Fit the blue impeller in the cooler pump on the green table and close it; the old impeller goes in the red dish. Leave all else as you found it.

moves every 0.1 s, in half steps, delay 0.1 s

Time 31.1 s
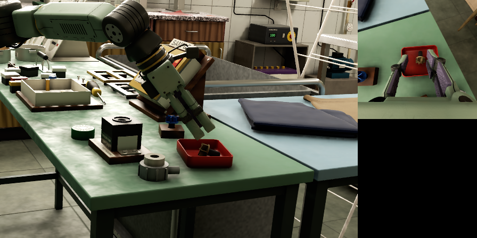C515 R516571527559580507512500401044e405533572

R476490569493498537500
R475500570493496537500
R476502569496496537500
R476504569496496537500
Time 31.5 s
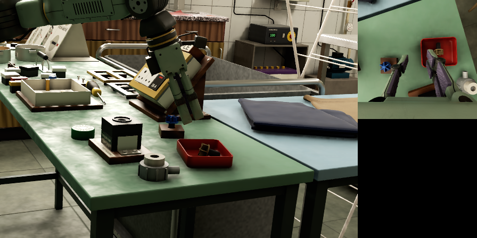C515 R510570542535594504515499401044e406531570

R476504569495496538500
R478508563496498534500
R479508554496498529500
R483508542498498523500
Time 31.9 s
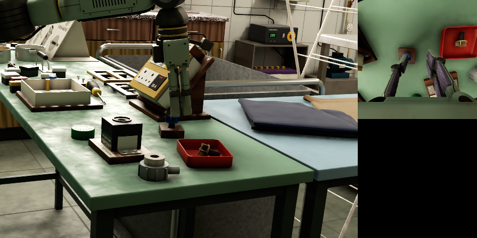C515 R505571556510599501516499401044e411530565

R488508533499498519500
R492510521499498512500
R496510509501498506500
R499504504
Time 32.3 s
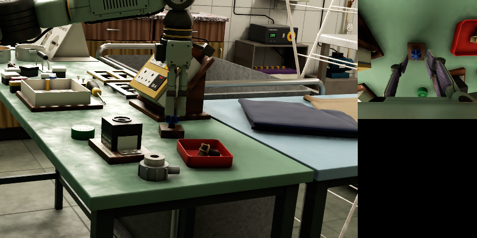C515 R503573561500600500518499402044e415531561

hold
hold
R500500500
R500502500
R502514501
